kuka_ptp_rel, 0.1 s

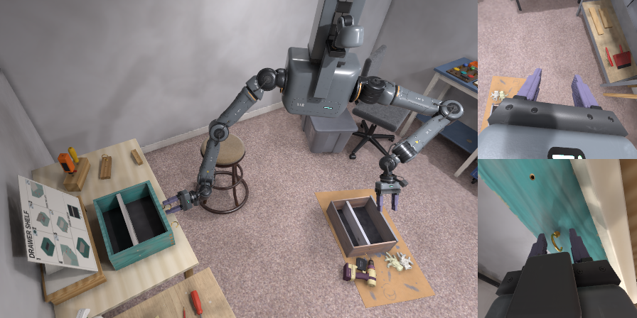R joints 32 43 -106 40 52 -63 -139, 476 -673 954, 57 -82 0, 30 21 -93, 47. L joints 82 79 -109 130 -39 -50 -48, 451 362 1116, 63 13 -77, 21 -98 0, 60. Torso joints 785. Base. Camera 1296 -296 2222, -69 -3 -72, -10 99 5

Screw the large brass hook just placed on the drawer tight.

R: PTP_REL {A1 0.96, A2 0.43, A3 -1.78, A4 0.88, A5 -1.11, A6 -0.97, A7 -4.68}
R: GRIP(8.5)
